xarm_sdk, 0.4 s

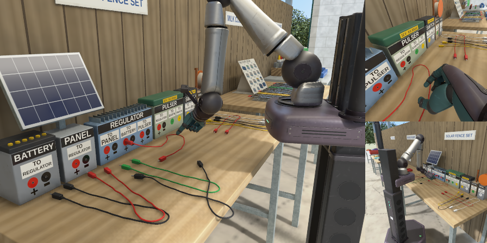R 465 -115 82, 65 -10 -75, -15 -99 0, 14, tips 15 26 124, 15 68 125, 6 43 74, -10 40 66, -21 39 60. Base. Camera 254 940 425, 18 -94 -27, -98 -19 0
arm.set_servo_cartesian([465.3, -114.6, 81.9, 179.6, -41.0, -8.3])
arm.set_gripper_position(127)
arm.move_thumb(14.7, 26.0, 124.1)
arm.move_index(14.8, 67.7, 125.5)
arm.move_middle(6.5, 42.9, 74.0)
arm.move_ring(-9.8, 40.0, 65.8)
arm.move_little(-21.4, 38.8, 59.6)
base.move(0.0, 0.0, 0.0)

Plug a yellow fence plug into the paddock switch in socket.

arm.set_servo_cartesian([436.7, -231.5, 84.1, 179.6, -38.8, -5.3])
arm.set_gripper_position(125)
arm.move_thumb(15.3, 26.8, 124.2)
arm.move_index(14.6, 67.3, 125.4)
arm.move_middle(6.4, 43.1, 74.3)
arm.move_ring(-9.8, 40.0, 65.9)
arm.move_little(-20.6, 39.2, 59.8)
base.move(0.2, 0.1, 0.0)
